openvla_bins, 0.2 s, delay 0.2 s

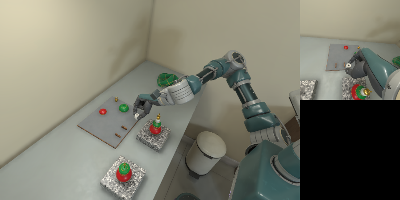R -52 65 665, -45 80 41, -59 -61 53, 4, tips 15 35 124, 16 63 125, 6 44 63, -10 41 57, -22 42 51. Camera 1429, 14 -73 -67

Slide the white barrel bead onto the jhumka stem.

127 142 95 130 120 120 0 128 128 128 128 128 128 128 128 128 128 128 128 128 128 128
